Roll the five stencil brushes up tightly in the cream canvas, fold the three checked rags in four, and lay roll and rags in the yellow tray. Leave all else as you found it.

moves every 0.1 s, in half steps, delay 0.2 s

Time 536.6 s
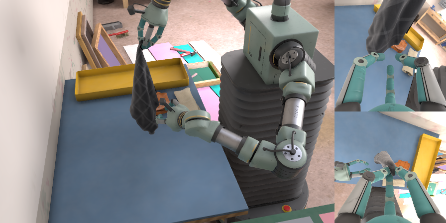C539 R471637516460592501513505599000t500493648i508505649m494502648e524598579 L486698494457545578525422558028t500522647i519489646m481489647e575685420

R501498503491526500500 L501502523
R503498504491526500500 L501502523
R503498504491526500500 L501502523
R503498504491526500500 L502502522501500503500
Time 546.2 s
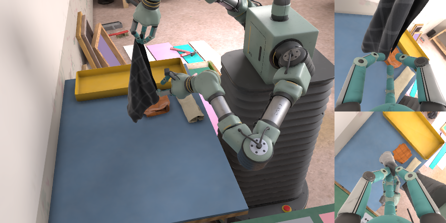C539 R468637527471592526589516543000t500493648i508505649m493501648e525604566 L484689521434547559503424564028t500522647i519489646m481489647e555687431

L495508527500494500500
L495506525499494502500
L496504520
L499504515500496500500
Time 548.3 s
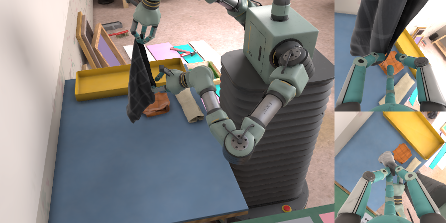C539 R468637527471592526589516543000t500493648i508505649m493501648e526604566 L478691532431547555499423564028t500522647i519489646m481489647e544691441

hold
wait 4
L501498503t500495500i496502500m504503500
L499498502
L497498501t500495500i496503500m505503500
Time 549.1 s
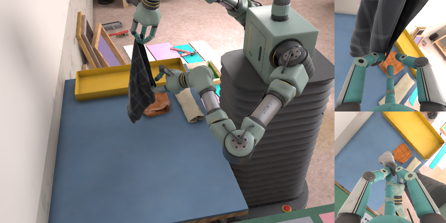C539 R468637527471592526589516543000t500493648i508505649m493501648e526604566 L478691532431547555499423564028t500522647i519489646m481489647e544691441

L497496501t500495500i496503500m505503500
L497496501t500495500i496503500m505503500
Lt500495500i496502500m505503500
L498498504t500495500i495502500m505503500
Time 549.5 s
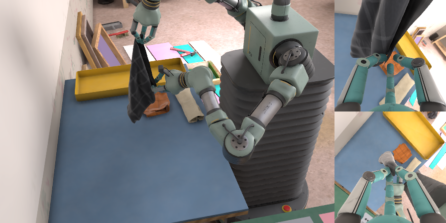C539 R468637527471592526589516543000t500493648i508505649m493501648e526604566 L478691532431547555499423564016t500516647i514492647m486492647e544691441

L498498504t500495500i495502500m505503500
Lt500495500i495503500m506503500
Lt500494500i495503500m506503500
Lt500494499i494504499m507503499
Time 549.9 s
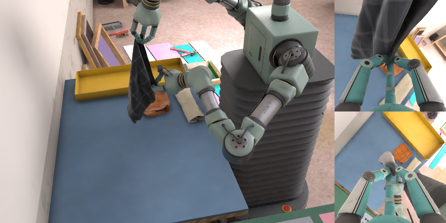C539 R468637527471592526589516543000t500493648i508505649m493501648e526604566 L477691532431547555499423564004t500509647i509494647m492496647e544691441

Lt500493499i496502498m507503498
Lt500493497i490506495m509505495
Lt500487493i482511489m517509489
Lt500482489i475515484m524514483
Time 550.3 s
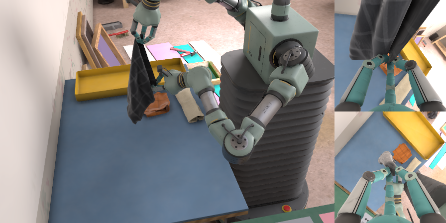C539 R468637527471592526589516543000t500493648i508505649m493501648e526604566 L477691532431547555499423564001t500506648i510494649m494497649e544691441

Lt500481489i475515483m525514482
hold
hold
hold
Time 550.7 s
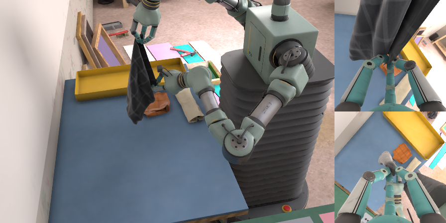C539 R468637527471592526589516543000t500493648i508505649m493501648e526604566 L477691532431547555499423564000t500505648i509494649m494497649e544691441

hold
hold
hold
R504500505497504501500 L506496497498500499500
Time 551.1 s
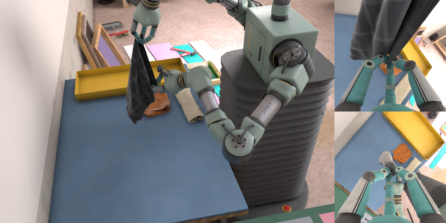C539 R468637527471592526589516543000t500493648i508505649m493501648e526604566 L477691532431547555499423564000t500505648i509494649m494497649e544691441

R505500507495510502500 L510496490496500498500
R505500507491516504500 L517496482495500497500
R506500510488522505500 L523496479493502496500
R506500510487526507500e484502521 L528496474489502494500
R506502510484530507500e480504523 L530496471489502494500
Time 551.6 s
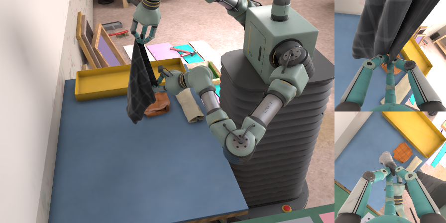C539 R468638527471592525590518540000t500493648i508505649m493501648e525604567 L478691530432548555499424565000t500505648i509494649m494497649e545690439

R506502510484532507500 L531494469488502493500
R506502510483532506500 L532494467489502492500
R507502508483532506500 L532492467489502492500
R507504508483532506500 L533492468490502492500
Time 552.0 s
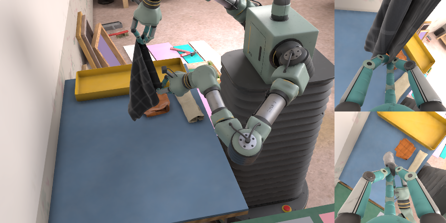C539 R468638528471593522594524523000t500493648i508505649m493501648e522603572 L482691525434553552497428569000t500505648i509494649m494497649e548685435

R509506509483532506500 L531490469490502492500
R509508509484532505500 L531488469490504492500
R506508510484532505500 L531488469488504493500
R507508508484532505500 L532488467489502492500
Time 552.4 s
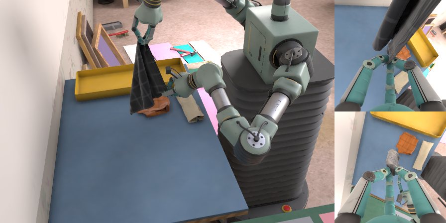C539 R469639528471594518596529501000t500493648i508505649m493501648e520602578 L488690519437560550494433574000t500505648i509494649m494497649e552680430

R510508508484532505500 L531486469489502492500
R510508508484532505500 L531484469490502492500
R510510508485532503500 L530484471489504494500
R510512508485534503500 L530484471490504492500
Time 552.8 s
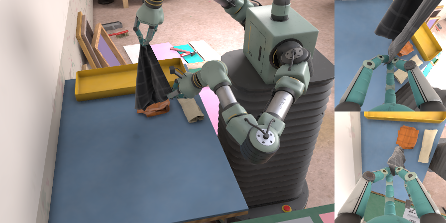C539 R470641529471595514593531479000t500493648i507505649m493501648e517603583 L493689512441566546493438578000t500505648i509494649m494497649e556674426

R510512508483534502500 L528482470489502492500
R510514508483532502500 L528482470489502492500
R510514508483532502500 L528480470489502492500
R511516506485532503500 L529480472490504492500
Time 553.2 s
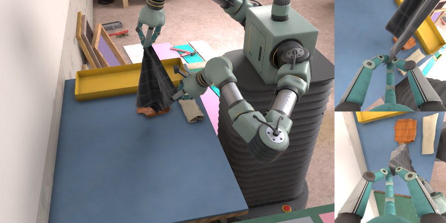C539 R471643530472595510584530455000t500493648i507505649m493501648e514604587 L499686505445572543491444582000t500505648i509494649m494497649e561669423

R511514504483534502500 L527478472490504492500
R514516503484532500500 L527478472490504492500
R514516503484534500500 L526478473489504492500
R513518505484532500500 L524478472489502492500
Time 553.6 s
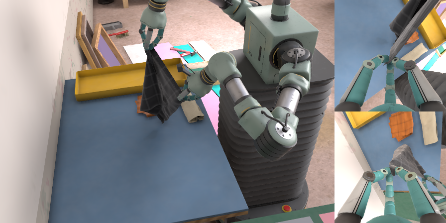C539 R473647530472596506573525436000t500493648i507506649m493501648e511607592 L504683500450577539490450586000t500505648i509494649m494497649e564664420

R512520502484534500500 L523478474489502492500
R512518502484532500500 L523476474490502492500
R515520501485532499500 L525476475490504492500
R516520500485532499500 L525474475490504492500
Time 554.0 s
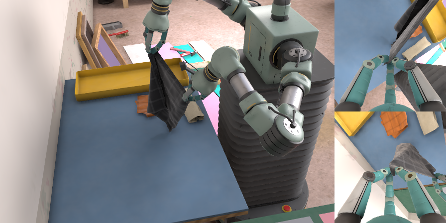C539 R475650530472596502558518420000t500493648i507506649m493501648e508611595 L508680494454582535490456589000t500505648i509494649m494497649e567659419

R516520500485534499500 L522474476490504492500
R516520500485534499500e481536506 L520474477490504492500
R518522501483532498500 L520474479490504490500
R516522500483532498500 L520474479490502490500
